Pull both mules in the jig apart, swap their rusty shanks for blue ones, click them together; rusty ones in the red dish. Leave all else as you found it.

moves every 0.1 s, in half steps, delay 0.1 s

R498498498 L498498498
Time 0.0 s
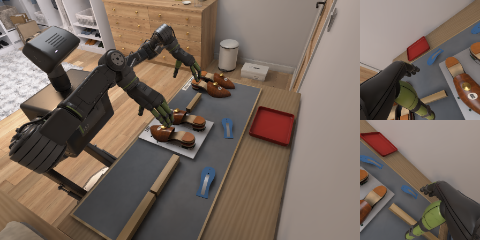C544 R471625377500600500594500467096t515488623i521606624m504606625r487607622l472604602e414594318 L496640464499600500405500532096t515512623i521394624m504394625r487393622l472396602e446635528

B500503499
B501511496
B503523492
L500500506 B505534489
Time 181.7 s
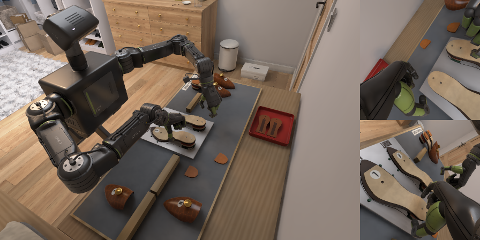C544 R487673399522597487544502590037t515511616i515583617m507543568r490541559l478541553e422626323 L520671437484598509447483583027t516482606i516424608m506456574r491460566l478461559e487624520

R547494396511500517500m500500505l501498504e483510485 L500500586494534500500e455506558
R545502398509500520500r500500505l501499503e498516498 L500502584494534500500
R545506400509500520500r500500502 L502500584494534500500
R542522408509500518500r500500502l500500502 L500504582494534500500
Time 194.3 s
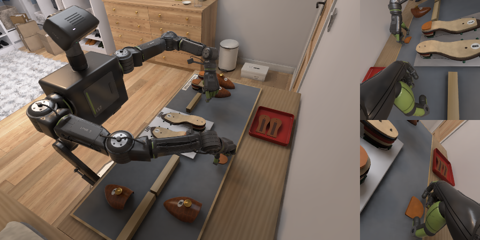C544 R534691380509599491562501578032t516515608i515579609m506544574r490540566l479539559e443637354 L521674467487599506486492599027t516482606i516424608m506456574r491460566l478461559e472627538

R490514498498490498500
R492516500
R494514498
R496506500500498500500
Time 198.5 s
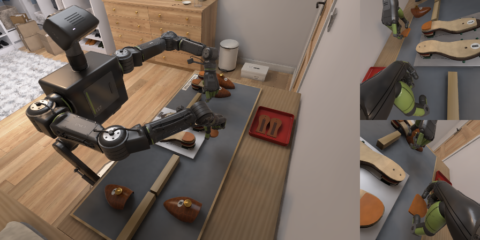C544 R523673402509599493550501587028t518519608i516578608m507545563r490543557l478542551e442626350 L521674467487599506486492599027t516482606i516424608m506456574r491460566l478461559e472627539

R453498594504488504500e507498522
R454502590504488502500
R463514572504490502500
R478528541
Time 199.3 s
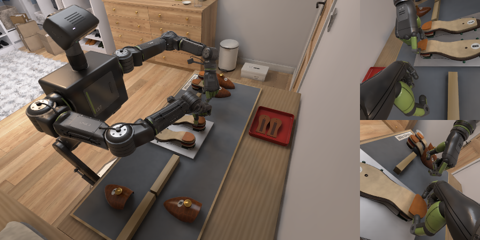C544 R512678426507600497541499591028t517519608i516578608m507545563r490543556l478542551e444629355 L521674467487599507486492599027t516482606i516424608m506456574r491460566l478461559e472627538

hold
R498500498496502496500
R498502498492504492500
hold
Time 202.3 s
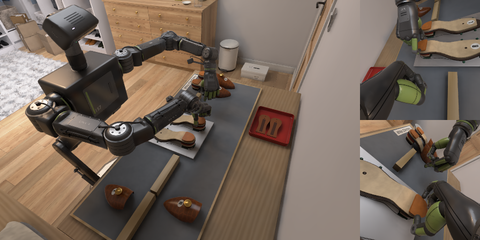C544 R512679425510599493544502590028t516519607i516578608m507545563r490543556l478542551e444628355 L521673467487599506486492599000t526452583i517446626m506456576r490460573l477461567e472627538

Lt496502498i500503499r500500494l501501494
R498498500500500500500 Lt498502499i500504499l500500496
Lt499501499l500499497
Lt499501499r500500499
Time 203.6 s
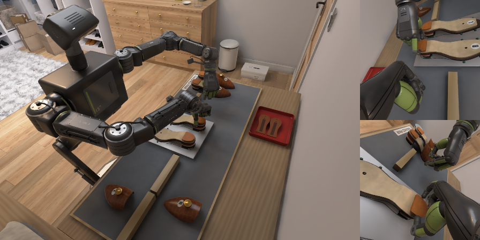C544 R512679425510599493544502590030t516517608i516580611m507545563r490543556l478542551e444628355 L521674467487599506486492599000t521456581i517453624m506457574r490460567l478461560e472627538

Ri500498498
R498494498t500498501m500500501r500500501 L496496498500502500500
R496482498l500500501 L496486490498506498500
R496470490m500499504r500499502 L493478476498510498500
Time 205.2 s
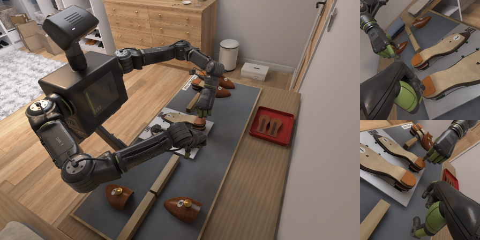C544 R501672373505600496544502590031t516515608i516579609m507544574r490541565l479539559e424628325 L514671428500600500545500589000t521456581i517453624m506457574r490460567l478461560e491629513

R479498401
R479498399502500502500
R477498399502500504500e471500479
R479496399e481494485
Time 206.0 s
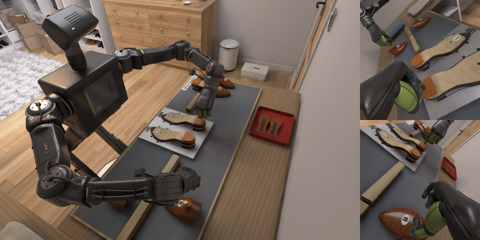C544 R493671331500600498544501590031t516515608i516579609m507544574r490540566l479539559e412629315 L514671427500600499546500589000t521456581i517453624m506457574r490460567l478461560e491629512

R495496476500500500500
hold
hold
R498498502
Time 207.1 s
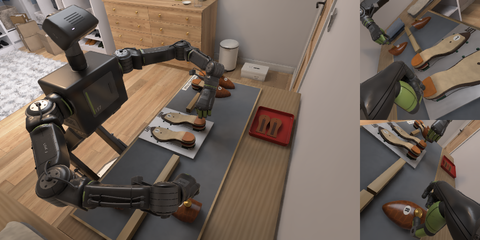C544 R492671327500600499544501590031t516515608i516579609m507544574r490540566l479539559e411629315 L514671428500600499546500589000t521456581i517453624m506457574r490460567l478461560e491629512

L491492486
L482486469
L471488443
L460494420
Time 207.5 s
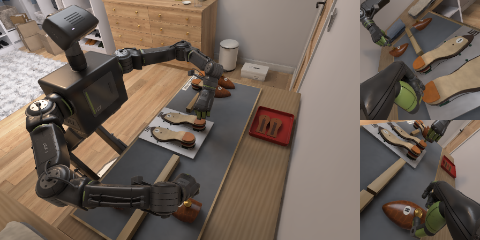C544 R492671327500600499544501590031t516515608i516579609m507544574r490540566l479539559e411629315 L511669421500600499546500589000t521456581i517453624m506457574r490460567l478461560e493629508

L454498410e521490437
L456500414e519490433
L465504434
L476510459
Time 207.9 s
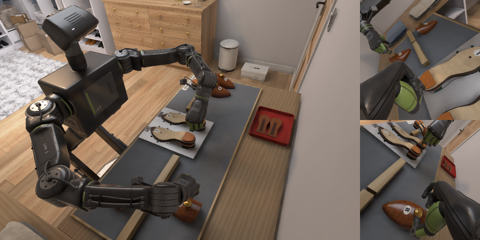C544 R492672327500600499544501590031t516515608i516579609m507544574r490540566l479539559e411629315 L502670403500600500546500589000t521456581i517453624m506457574r490460567l478461560e497628495

L489506483500498500500
hold
hold
L498498502
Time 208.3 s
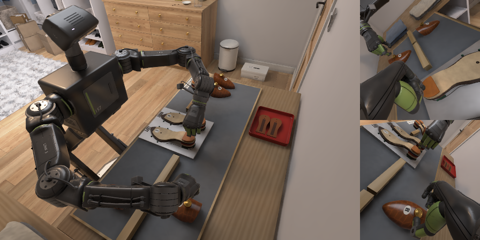C544 R492671327500600499544501590031t516515608i516579609m507544574r490540566l479539559e411629315 L501671401500600500545500589000t521456581i517453624m506457574r490460567l478461560e497628493

L498500502
L498508504
L496516504498502500500
L496518504
L498516502
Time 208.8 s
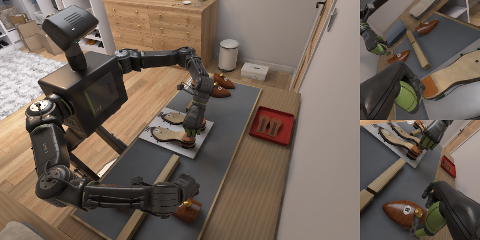C544 R492671327500600499544501590031t516515608i516579609m507544574r490540566l479539559e411629315 L501673401500600500545500589000t521456581i517453624m506457574r490460567l478461560e497629494

L500516502
L500524504
L500530504
L500534506i499497501
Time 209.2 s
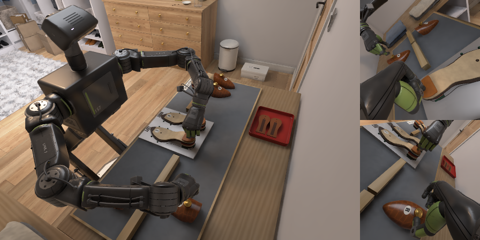C544 R491671327500600499544501590031t516515608i516579609m507544574r490540566l479539559e412629315 L500674401500600498546502589000t521456580i518456623m506457574r490460567l478461560e497631494

L500538508i499494502
L502540510i499492503
L502540510
Li498490503
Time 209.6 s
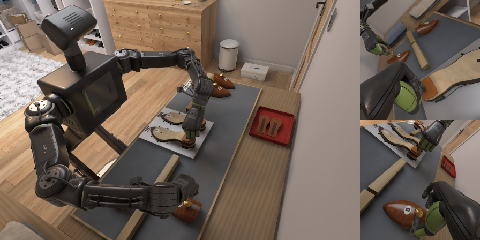C544 R491671327500600499544501590031t516515608i516579609m507544574r490540566l479539559e412629315 L500674400500600497546502589000t521457581i518458622m506457574r490460567l478461560e497631493

Li498492503
Li498491503
L502536510
L503522512i498488504
L503506512i497485505
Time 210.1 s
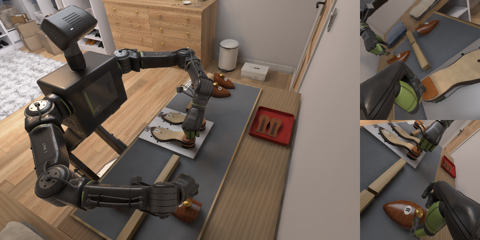C544 R491671327500600499544501590031t516515608i516579609m507544574r490540566l479539559e412629315 L500674400500600498546502589000t521456581i518458622m506457574r490460567l478461560e497631493

L502494510i497486504
L500484504i498488503
L498478502500500498500
R496496500500500500500 L496478500i500502500
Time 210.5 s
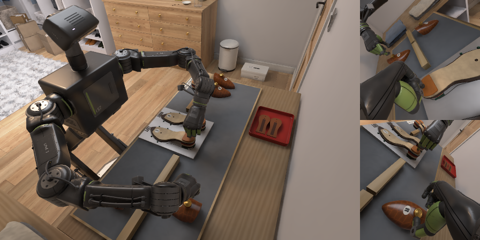C544 R492672327500600499544501590031t516515608i516579609m507544574r490540566l479539559e412629315 L501672401500600500546500589000t521456581i516447626m506457574r490460567l478461560e497630494

L496486502i501504499
R498498502 Li501504499
hold
hold
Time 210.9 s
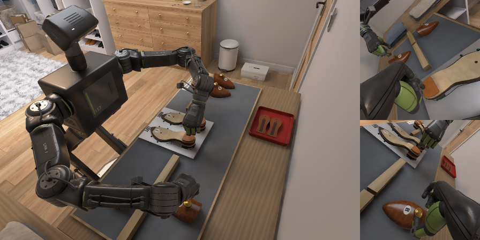C544 R492671327500600499544501590031t516515608i516579609m507544574r490540566l479539559e412629315 L501670401501600500546500589000t521456581i517451625m506457574r490460567l478461560e497629494

R498486504 L500484504i500501500e500488502
R501474512 L503474512500496500500
R506478538 L510480538502490502500
R511494566 L517496565502484504500
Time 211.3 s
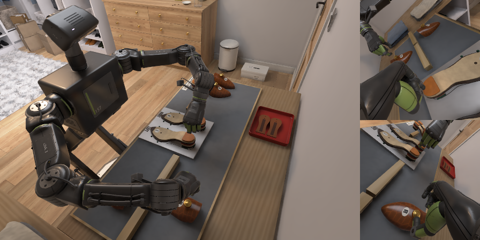C544 R492668328500600499544501590031t516515608i516579609m507544574r490540566l479539559e412628315 L501667403500600500544500590000t521456581i517452625m506457574r490460567l478461560e497627495

R514502587 L526502589504476504500
R517502599e521500515 L531504601504474504500e472496585
R519502603500502500500e527496519 L531504603504474506500e466494580
R519502603e529496523 L529504601504474506500
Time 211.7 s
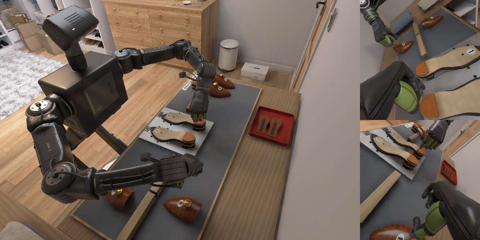C544 R497669350499600498544502590031t516515608i516579609m507544574r490540566l479539559e416628318 L508668425496600502525499597000t521456581i517452625m506457574r490460567l478461560e490627515

R519504601 L529506601506472504500
R517504601 L531504601506472504500
R517504601 L531504601506472506500
R517504599 L531504599506474506500
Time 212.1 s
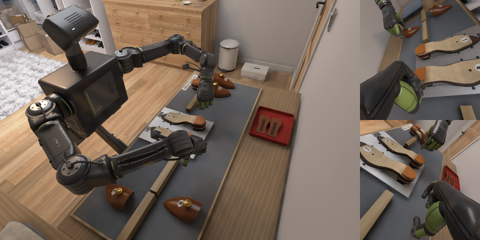C544 R501670370499600498545502589031t516515608i516579609m507544574r490540566l479539559e422628323 L514669444493600504507496600000t521456581i517452625m506457574r490460567l478461560e483627527

R519504599e540496544 L529504597506474504500
R517502601500502500500e543494550 L526504589504476504500
R517502599e543490554 L517514563504482502500
R517504599 L508522534
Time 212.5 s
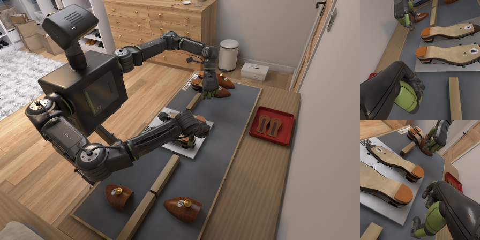C544 R505671392499600498545502589031t516515608i516579609m507544574r490540566l479539559e431627332 L520671465488599506489493599000t521456581i517452625m506457574r490460567l478461560e474626537

R519504599 L503514512502496500500
R519502599
R517502597502502498500
R514504589
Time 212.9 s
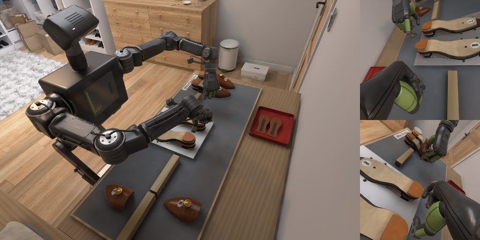C544 R511673416499600498546502589031t516515608i516579609m507544574r490540566l479539559e442627350 L521674467488599506486492599000t521456581i517452625m506457574r490460567l478461560e472627539

R509514562e521498551
R504520532e512504531 Le500496502
R500514510
hold
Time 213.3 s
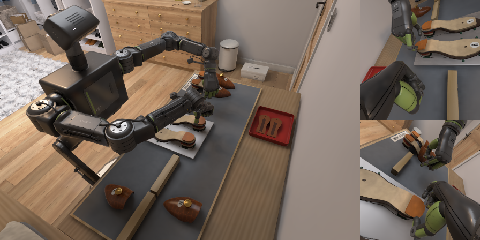C544 R513676425500600498546502589031t516515608i516579609m507544574r490540566l479539559e445627357 L521673467488599506486492599000t521456581i517452625m506457574r490460567l478461560e472626539

R496500498 L496500500
hold
hold
hold
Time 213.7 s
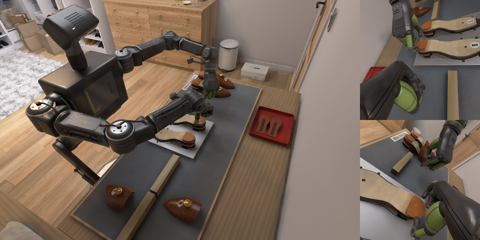C544 R513676425500600498546501589031t516515608i516579609m507544574r490540566l479539559e445628357 L521674468488599506486492599000t521456581i517452625m506457574r490460567l478461560e472626539

hold
R498498496
hold
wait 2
R496500500506500496500
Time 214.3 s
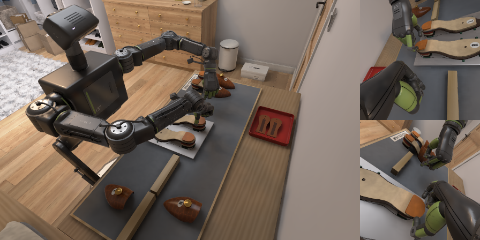C544 R513676425500600498546501589031t516515608i516579609m507544574r490540566l479539559e444628357 L521674468488599506486492599000t521456581i517452625m506457574r490460567l478461560e472626539

R494502498514500493500
R494506498518500493500
R496508500516500493500
R498510500510500496500
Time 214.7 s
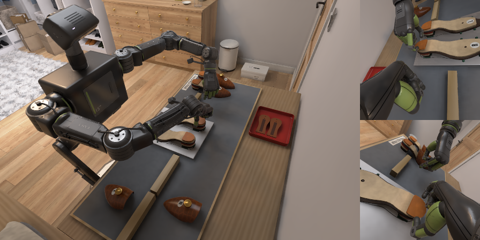C544 R512678425505599509546490588031t516515608i516579609m507544574r490540566l479539559e442633352 L521674467488599506486492599000t521456581i517452625m506457574r490460567l478461560e472626539

R498508500
R498504500
hold
hold
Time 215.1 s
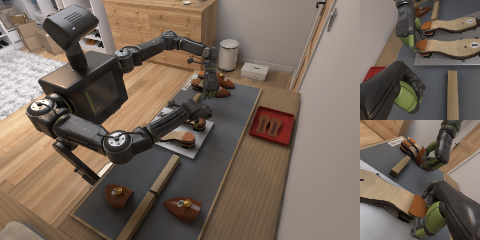C544 R513680425505599511546488588031t516515608i516579609m507544574r490540566l479539559e442634352 L521674468488599506486492599000t521456581i517452625m506457574r490460567l478461560e472626539

hold
Rt500505498i500496498
hold
Ri501496499
Rt500504499i500497499
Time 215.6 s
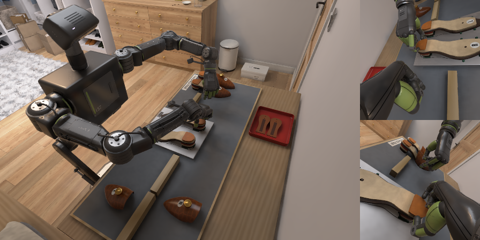C544 R513680425505599511546488588027t516518607i516577608m507544574r490540566l479539559e442634352 L521674468488599506486492599000t521456581i517452625m506457574r490460567l478461560e472626539

Rt501509498i502491497m500500498r500500498l500500498
Rt501515496i502485494m500500497r500500497
Rt502517496i503483494m500500497l501500497
Rm500500497r500500497
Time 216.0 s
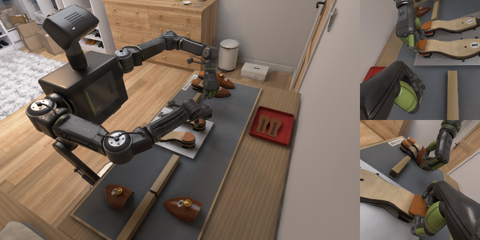C544 R513679425505599511546488588027t516519607i516578608m507544571r490540563l479539557e442634352 L521674468488599506486492599000t521456581i517452625m506457574r490460567l478461560e472626539

Rm500500497r500500497l501501497
Rm500500497
Rm500500497r500500497l500500498
Rm500500497l500500498
R496496500t501516495m500500497r500501497l500500498
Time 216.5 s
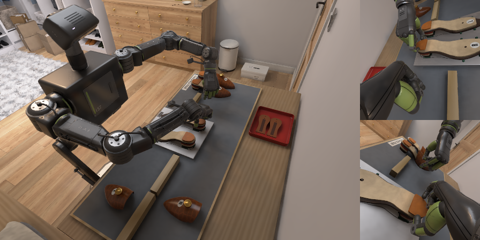C544 R513679425505599511546488588027t516519607i516577608m507544568r490540560l479540554e442634352 L521674468488599506486492599000t521456581i517452625m506457574r490460567l478461560e472626539

hold
Rm500501497l500501498
R498494498
Rr499501499
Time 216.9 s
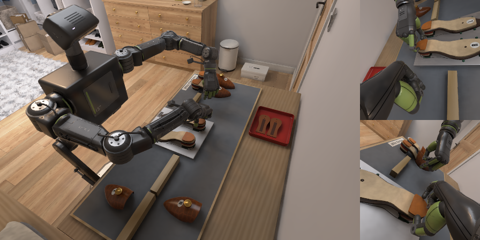C544 R512679426505599511546488588027t516519607i516578608m507544564r490541557l479540552e442634352 L521674468488599506486492599000t521456581i517452625m506457574r490460567l478461560e472626539

R498494500496500500500
R496496502490500504500
R494496506484498507500r500501499l500501500
R494496506482498507500
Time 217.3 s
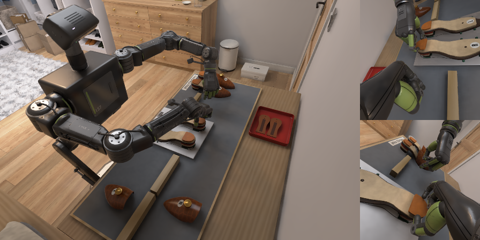C544 R512679426503600506546493589027t516519607i516578608m507545563r490542557l478541551e443631355 L521674467488599506486492599000t521456581i517452625m506457574r490460567l478461560e472626539

R494498504486500505500
hold
hold
R498498494506500494500
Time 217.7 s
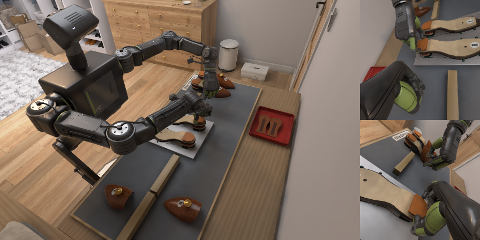C544 R512679426500600498546502589027t516519607i516578608m507545563r490543556l478542551e444629357 L521674468488599506486492599000t521456581i517452625m506457574r490460567l478461560e472626539

R498500492511500489500
hold
R496498498504500498500
hold
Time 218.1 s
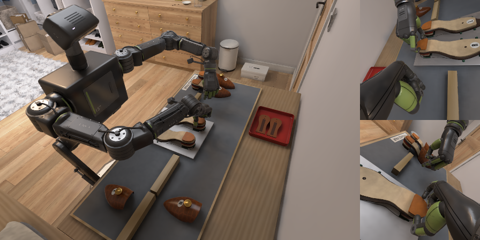C544 R512679425505600503546495589027t516519607i516578608m507545563r490543556l478542551e443631353 L521674467488599506486492599000t521456581i517452625m506457574r490460567l478461560e472626539

R498498500
hold
R498498500
hold
R498500502
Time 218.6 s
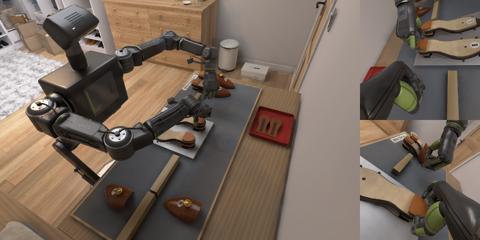C544 R512679426505600504545495589027t516519607i516578608m507545563r490543556l478542551e443632354 L521674468488599506486492599000t521456581i517452625m506457574r490460567l478461560e472626539

R498502500
R496504500
R496504498
hold
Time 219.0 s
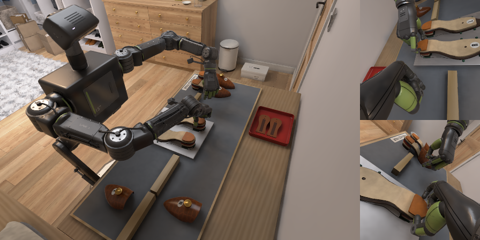C544 R512680426505600504545495589027t516519607i516578608m507545563r490543556l478542551e443632354 L521674468488599506486492599000t521456581i517452625m506457574r490460567l478461560e472626539

hold
Rt500508498i501491497
Rt500499500i500499500
Rt500498501i500502504
Rt500497501i499503505
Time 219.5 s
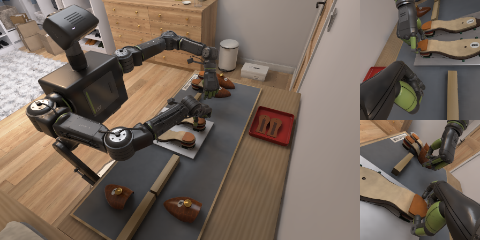C544 R512680426505600504545494589028t516518607i516577608m507545563r490543556l478542551e443632354 L521674468488599506486492599000t521456581i517452625m506457574r490460567l478461560e472626539

hold
hold
hold
hold
